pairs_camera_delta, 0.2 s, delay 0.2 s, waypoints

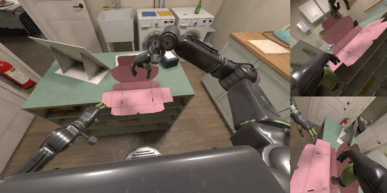R -19 -114 515, -1 57 82, -94 -30 19, 57, tips 15 12 124, 24 83 126, 6 84 125, -10 40 67, -21 39 60. L -243 108 562, 11 23 97, -24 95 -19, 70, tips 15 -4 125, 24 -89 125, 6 -90 126, -10 -40 66, -21 -39 59. Base. Head -6 55. Camera 1402, 0 -57 -82

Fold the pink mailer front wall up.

R: position x=-11 y=+49 z=+78 rotation rx=+0.0 ry=-3.6 rz=-6.1 grip=-7 thumb thumb_x=+0 thumb_y=+2 thumb_z=+0 index index_x=+0 index_y=-4 index_z=+0 middle middle_x=+0 middle_y=-4 middle_z=+0 ring ring_x=+0 ring_y=+0 ring_z=+0 little little_x=+0 little_y=+0 little_z=-1 | L: position x=+74 y=+43 z=-13 rotation rx=+15.3 ry=+5.0 rz=-0.2 grip=+1 thumb thumb_x=+0 thumb_y=-1 thumb_z=-1 index index_x=+0 index_y=+0 index_z=+0 middle middle_x=+0 middle_y=+0 middle_z=+0 ring ring_x=+0 ring_y=+0 ring_z=-1 little little_x=+0 little_y=+0 little_z=+0 | base forward=+0 left=+0 turn_left=+0.0 | head pan=+0.6 tilt=-0.3
